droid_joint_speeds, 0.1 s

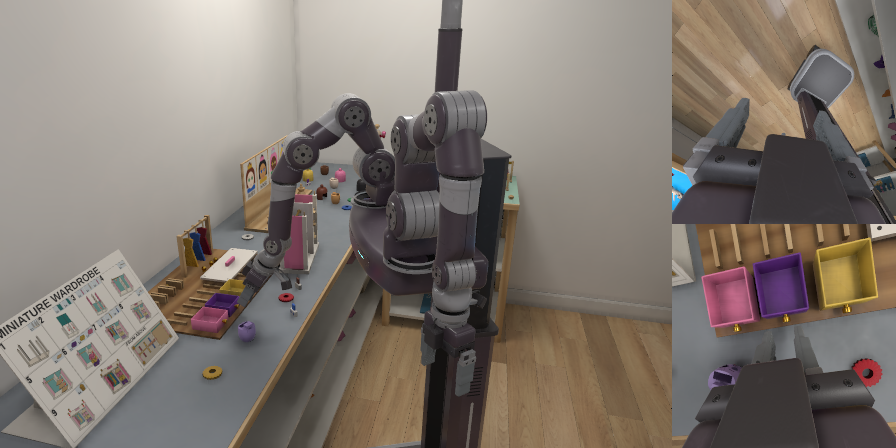R joints -2 25 87 59 33 -23 -8, 440 -224 63, 46 -20 -87, -41 -91 -1, 30. L joints 95 -1 55 125 2 2 -77, 44 376 201, 0 -1 -100, 33 -94 1, 94. Torso joints 845. Base. Camera 388 1180 867, -15 -91 -38, -99 16 -1

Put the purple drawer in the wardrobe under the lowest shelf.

[0.11, 0.62, -0.60, 0.19, -0.38, -0.16, 0.29, 0.69, -0.01, 0.04, 0.04, -0.04, 0.02, -0.04, -0.02, 0.00, 0.014, 0.000, 0.000, 0.00]
